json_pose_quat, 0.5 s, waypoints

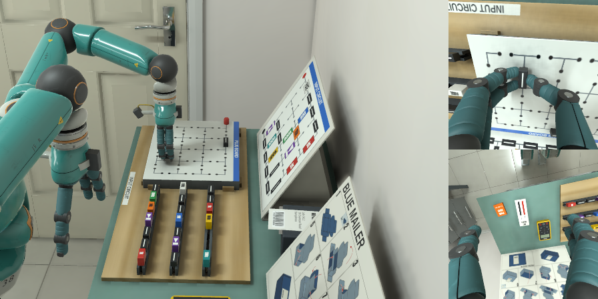R 372 -146 305, 0 0 -100, 0 100 0, 126, tips 0 -75 146, 12 74 147, -12 74 147. L 365 456 69, 3 -8 -100, -15 99 -8, 7, tips 0 12 144, 12 -13 146, -12 -13 146. Base. Camera 729 -906 931, -13 84 -52, 99 16 2
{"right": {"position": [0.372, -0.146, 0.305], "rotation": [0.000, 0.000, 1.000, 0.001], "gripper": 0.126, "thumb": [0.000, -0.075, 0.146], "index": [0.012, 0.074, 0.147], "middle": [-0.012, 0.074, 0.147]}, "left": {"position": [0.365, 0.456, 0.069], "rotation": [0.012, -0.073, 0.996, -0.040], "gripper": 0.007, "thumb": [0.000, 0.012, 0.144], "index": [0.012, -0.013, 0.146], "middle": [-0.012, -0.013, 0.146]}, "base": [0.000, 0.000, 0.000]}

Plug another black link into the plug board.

{"right": {"position": [0.372, -0.146, 0.304], "rotation": [0.000, 0.000, 1.000, 0.000]}, "left": {"position": [0.365, 0.456, 0.052], "rotation": [0.012, -0.073, 0.996, -0.041], "gripper": 0.000, "thumb": [0.000, -0.015, 0.128], "index": [0.012, 0.010, 0.135], "middle": [-0.012, 0.011, 0.135]}}
